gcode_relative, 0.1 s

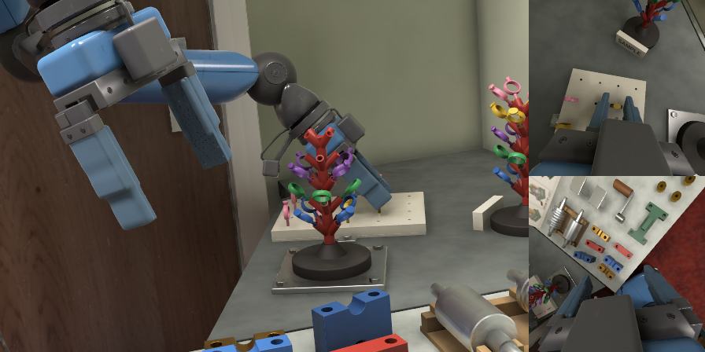R 433 -205 213, 34 1 -94, -46 -87 -18, 94. L 618 294 43, 61 -8 -79, -12 -99 0, 28. Base. Camera 548 -781 350, -8 97 -24, 99 5 -11

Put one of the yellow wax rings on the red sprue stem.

T2 G91 G1 X0.0 Y-0.1 Z0.0 A0.0 B0.0 C0.5 S20.7
